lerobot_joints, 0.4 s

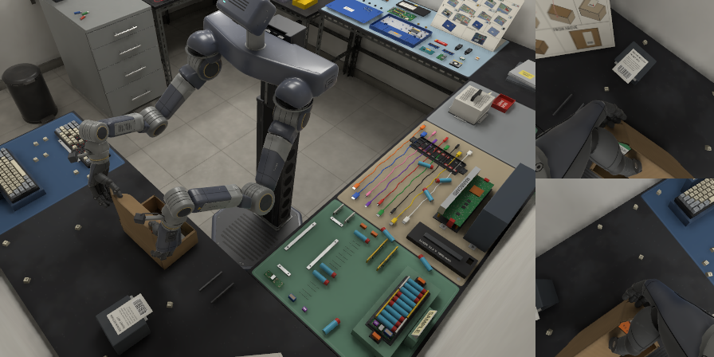R joints 13 57 -26 67 35 -100 89, 621 -109 976, -1 76 -65, 43 -59 -69, 71, tips 14 5 124, 21 88 126, 4 92 125, -13 88 122, -26 92 108. L joints 13 56 -24 66 34 -100 86, 622 115 975, -2 -76 -65, -44 -58 69, 75, tips 15 -3 125, 21 -92 126, 4 -93 126, -13 -91 122, -27 -95 107. Torso joints 589. Base. Camera 937 832 2075, -51 -42 -75, -67 75 3
{"right_j1.pos": 13.3, "right_j2.pos": 56.5, "right_j3.pos": -26.2, "right_j4.pos": 66.9, "right_j5.pos": 35.4, "right_j6.pos": -99.9, "right_j7.pos": 88.5, "right_grip.pos": 74, "right_thumb_x.pos": 14.2, "right_thumb_y.pos": 4.7, "right_thumb_z.pos": 124.3, "right_index_x.pos": 21.1, "right_index_y.pos": 88.4, "right_index_z.pos": 125.9, "right_middle_x.pos": 3.9, "right_middle_y.pos": 92.4, "right_middle_z.pos": 125.2, "right_ring_x.pos": -12.7, "right_ring_y.pos": 88.3, "right_ring_z.pos": 121.7, "right_little_x.pos": -26.4, "right_little_y.pos": 91.7, "right_little_z.pos": 108.1, "left_j1.pos": 12.7, "left_j2.pos": 56.1, "left_j3.pos": -23.6, "left_j4.pos": 66.3, "left_j5.pos": 33.8, "left_j6.pos": -100.2, "left_j7.pos": 85.9, "left_grip.pos": 78, "left_thumb_x.pos": 14.6, "left_thumb_y.pos": -2.7, "left_thumb_z.pos": 125.1, "left_index_x.pos": 20.9, "left_index_y.pos": -92.4, "left_index_z.pos": 125.8, "left_middle_x.pos": 4.2, "left_middle_y.pos": -93.4, "left_middle_z.pos": 125.6, "left_ring_x.pos": -12.8, "left_ring_y.pos": -91.0, "left_ring_z.pos": 121.7, "left_little_x.pos": -26.7, "left_little_y.pos": -94.6, "left_little_z.pos": 107.2, "t1.pos": 588.6, "forward.pos": 0.0, "left.pos": 0.0, "turn_left.pos": 0.0}

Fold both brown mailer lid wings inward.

{"right_j1.pos": 10.6, "right_j2.pos": 61.6, "right_j3.pos": -23.8, "right_j4.pos": 56.9, "right_j5.pos": 38.8, "right_j6.pos": -106.1, "right_j7.pos": 91.2, "right_grip.pos": 51, "right_thumb_x.pos": 15.5, "right_thumb_y.pos": 13.2, "right_thumb_z.pos": 124.2, "right_index_x.pos": 21.1, "right_index_y.pos": 84.4, "right_index_z.pos": 125.9, "right_middle_x.pos": 3.9, "right_middle_y.pos": 88.3, "right_middle_z.pos": 125.2, "right_ring_x.pos": -12.7, "right_ring_y.pos": 86.6, "right_ring_z.pos": 121.7, "right_little_x.pos": -27.4, "right_little_y.pos": 87.7, "right_little_z.pos": 109.1, "left_j1.pos": 10.2, "left_j2.pos": 61.1, "left_j3.pos": -21.1, "left_j4.pos": 56.3, "left_j5.pos": 37.1, "left_j6.pos": -106.5, "left_j7.pos": 88.8, "left_grip.pos": 69, "left_thumb_x.pos": 15.6, "left_thumb_y.pos": -8.4, "left_thumb_z.pos": 125.0, "left_index_x.pos": 20.9, "left_index_y.pos": -88.9, "left_index_z.pos": 125.7, "left_middle_x.pos": 4.2, "left_middle_y.pos": -90.2, "left_middle_z.pos": 125.6, "left_ring_x.pos": -12.6, "left_ring_y.pos": -89.6, "left_ring_z.pos": 121.7, "left_little_x.pos": -27.6, "left_little_y.pos": -93.6, "left_little_z.pos": 107.8, "t1.pos": 588.5, "forward.pos": 0.0, "left.pos": 0.1, "turn_left.pos": 0.0}
